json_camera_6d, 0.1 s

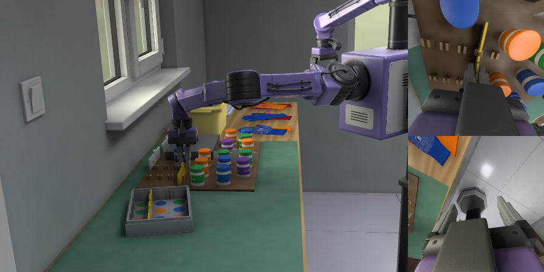R 486 -238 2052, 5 96 28, 85 -19 50, 94. L -65 90 1713, 5 96 28, 99 0 -16, 13. Base. Camera 604, -5 -96 -28
{"right": {"position": [0.486, -0.238, 2.052], "rotation": [-0.529, -0.209, 0.822, 0.847, -0.188, 0.497], "gripper": 0.094}, "left": {"position": [-0.065, 0.090, 1.713], "rotation": [0.148, -0.283, 0.947, 0.988, -0.003, -0.156], "gripper": 0.013}, "base": [0.000, 0.000, 0.000]}

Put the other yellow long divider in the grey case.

{"right": {"position": [0.486, -0.238, 2.052], "rotation": [-0.529, -0.209, 0.822, 0.847, -0.187, 0.497], "gripper": 0.094}, "left": {"position": [-0.065, 0.090, 1.713], "rotation": [0.148, -0.283, 0.948, 0.988, -0.005, -0.156], "gripper": 0.000}, "base": [0.000, 0.000, 0.000]}
